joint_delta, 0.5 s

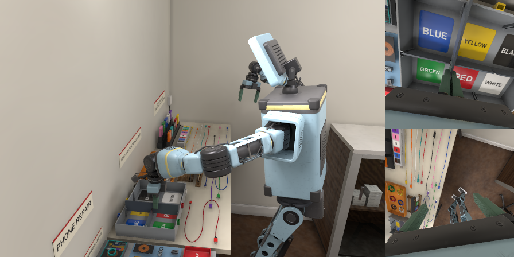R joints 92 84 -55 113 -75 106 -107, 345 -431 341, 9 15 -98, -63 -76 -17, 110. L joints 96 71 -106 88 -90 72 -143, 433 501 80, -1 0 -100, 35 -94 0, 3. Torso joints 509. Base. Camera -210 1465 872, 42 -84 -35, -89 -45 3

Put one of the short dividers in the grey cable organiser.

R500500500499500500499500 L484493498490499482497497 B500500500
